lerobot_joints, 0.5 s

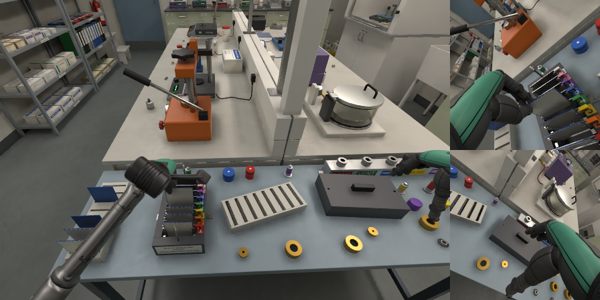R joints 43 115 -60 127 80 -34 27, 360 -424 277, 0 1 -100, 100 0 0, 96, tips 15 -12 123, 21 106 124, 4 106 125, -13 107 122, -28 104 102. L joints 15 22 -31 115 -2 -84 36, 475 138 170, 9 11 -99, -99 -5 -10, 0, tips 15 -40 124, 24 -51 126, 7 -52 125, -10 -43 55, -22 -42 51. Torso joints 442. Base. Head -2 41. Camera 85 -3 649, 75 -3 -66, -4 -100 0
{"right_j1.pos": 43.3, "right_j2.pos": 114.7, "right_j3.pos": -60.0, "right_j4.pos": 126.9, "right_j5.pos": 79.6, "right_j6.pos": -33.6, "right_j7.pos": 27.3, "right_grip.pos": 100, "right_thumb_x.pos": 15.0, "right_thumb_y.pos": -12.1, "right_thumb_z.pos": 123.1, "right_index_x.pos": 21.1, "right_index_y.pos": 105.7, "right_index_z.pos": 124.2, "right_middle_x.pos": 4.0, "right_middle_y.pos": 106.4, "right_middle_z.pos": 125.3, "right_ring_x.pos": -12.5, "right_ring_y.pos": 106.7, "right_ring_z.pos": 121.6, "right_little_x.pos": -28.1, "right_little_y.pos": 104.4, "right_little_z.pos": 102.2, "left_j1.pos": 15.1, "left_j2.pos": 22.4, "left_j3.pos": -31.3, "left_j4.pos": 114.5, "left_j5.pos": -2.4, "left_j6.pos": -83.6, "left_j7.pos": 36.5, "left_grip.pos": 0, "left_thumb_x.pos": 15.0, "left_thumb_y.pos": -40.3, "left_thumb_z.pos": 124.3, "left_index_x.pos": 24.4, "left_index_y.pos": -51.3, "left_index_z.pos": 125.8, "left_middle_x.pos": 6.7, "left_middle_y.pos": -52.4, "left_middle_z.pos": 125.1, "left_ring_x.pos": -10.3, "left_ring_y.pos": -42.8, "left_ring_z.pos": 55.4, "left_little_x.pos": -22.1, "left_little_y.pos": -42.3, "left_little_z.pos": 50.6, "t1.pos": 441.6, "forward.pos": 0.0, "left.pos": 0.0, "turn_left.pos": 0.0, "pan.pos": -2.1, "tilt.pos": 41.0}

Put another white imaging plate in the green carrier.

{"right_j1.pos": 43.3, "right_j2.pos": 114.7, "right_j3.pos": -60.1, "right_j4.pos": 126.9, "right_j5.pos": 79.6, "right_j6.pos": -33.6, "right_j7.pos": 27.2, "right_grip.pos": 100, "right_thumb_x.pos": 14.9, "right_thumb_y.pos": -12.0, "right_thumb_z.pos": 123.1, "right_index_x.pos": 21.1, "right_index_y.pos": 105.6, "right_index_z.pos": 124.2, "right_middle_x.pos": 3.9, "right_middle_y.pos": 106.3, "right_middle_z.pos": 125.3, "right_ring_x.pos": -12.6, "right_ring_y.pos": 106.7, "right_ring_z.pos": 121.6, "right_little_x.pos": -28.1, "right_little_y.pos": 104.3, "right_little_z.pos": 102.2, "left_j1.pos": 11.2, "left_j2.pos": 22.7, "left_j3.pos": -31.5, "left_j4.pos": 109.9, "left_j5.pos": -4.1, "left_j6.pos": -75.5, "left_j7.pos": 39.1, "left_grip.pos": 0, "left_thumb_x.pos": 17.7, "left_thumb_y.pos": -60.9, "left_thumb_z.pos": 115.9, "left_index_x.pos": 21.5, "left_index_y.pos": -41.4, "left_index_z.pos": 121.1, "left_middle_x.pos": 5.5, "left_middle_y.pos": -43.4, "left_middle_z.pos": 120.7, "left_ring_x.pos": -10.6, "left_ring_y.pos": -42.2, "left_ring_z.pos": 55.8, "left_little_x.pos": -21.7, "left_little_y.pos": -42.2, "left_little_z.pos": 50.5, "t1.pos": 441.5, "forward.pos": 0.0, "left.pos": 0.1, "turn_left.pos": 0.0, "pan.pos": -2.1, "tilt.pos": 41.0}
